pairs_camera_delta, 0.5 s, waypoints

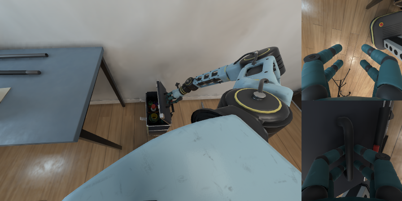R 139 1 780, -54 46 71, 84 24 49, 7, tips 19 -12 131, 19 11 131, -19 11 131, -19 -12 131. L -483 292 164, 0 50 87, 96 -23 13, 37, tips 19 26 132, 19 -26 131, -19 -26 131, -19 26 131. Base. Head -32 60. Camera 1204, 0 -50 -87

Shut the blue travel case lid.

R: position x=-69 y=+14 z=+23 rotation rx=+2.1 ry=+19.7 rz=-11.3 thumb thumb_x=+0 thumb_y=+0 thumb_z=+0 index index_x=+0 index_y=+0 index_z=+0 middle middle_x=+0 middle_y=+0 middle_z=+0 ring ring_x=+0 ring_y=+1 ring_z=+0 | L: position x=+0 y=+0 z=+0 rotation rx=+0.1 ry=+0.1 rz=+0.0 grip=+1 index index_x=+0 index_y=+0 index_z=+0 middle middle_x=+0 middle_y=+0 middle_z=+0 ring ring_x=+0 ring_y=+0 ring_z=+0 | base forward=+0 left=+0 turn_left=+0.0
